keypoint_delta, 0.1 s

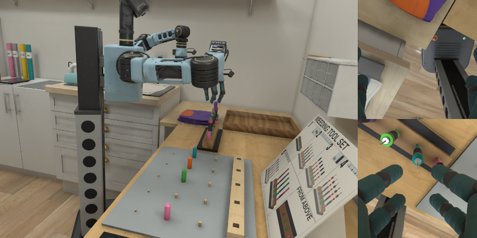R 173 240 1130, 1 100 1, 34 1 -94, 28, tips 19 -22 131, 19 22 131, -19 22 131, -19 -22 131. L 16 168 1495, 0 100 0, 21 0 -98, 112, tips 19 66 131, 19 -66 131, -19 -66 131, -19 66 131. Base. Camera 466, 2 29 96, 100 -6 0

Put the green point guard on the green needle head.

R482503421498500496498500496t500500500i500499500m500499500r500500499 L500500500500500501500500501 B500500500
